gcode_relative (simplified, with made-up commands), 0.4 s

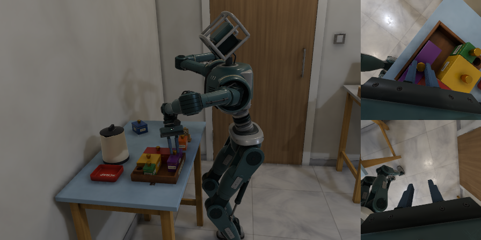R 20 -582 190, 0 0 -100, -29 -96 0, 37. L 342 278 86, -8 40 -91, 98 22 1, 21. Base. Camera 287 1563 745, 1 -93 -36, -100 1 -6

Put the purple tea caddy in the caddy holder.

T2 G91 G1 X0.3 Y0.1 Z-0.7 A0.0 B0.0 C0.0 S36.1
